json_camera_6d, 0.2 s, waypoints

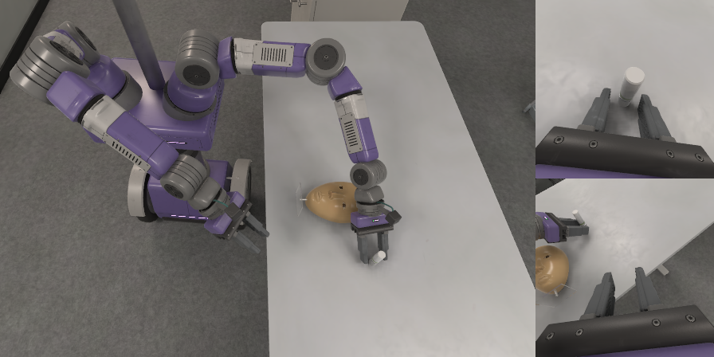R -23 141 713, 64 64 42, -48 76 -44, 33. L 282 206 831, 12 97 19, -98 14 -10, 43. Camera 845, 1 -49 -87
{"right": {"position": [-0.023, 0.141, 0.713], "rotation": [0.600, -0.082, -0.796, -0.476, 0.763, -0.437], "gripper": 0.033}, "left": {"position": [0.282, 0.206, 0.831], "rotation": [0.124, 0.175, -0.977, -0.984, 0.145, -0.099], "gripper": 0.043}}

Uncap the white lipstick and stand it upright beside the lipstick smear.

{"right": {"position": [-0.023, 0.141, 0.713], "rotation": [0.600, -0.082, -0.796, -0.476, 0.763, -0.437], "gripper": 0.033}, "left": {"position": [0.282, 0.206, 0.832], "rotation": [0.125, 0.176, -0.976, -0.984, 0.145, -0.100], "gripper": 0.043}}
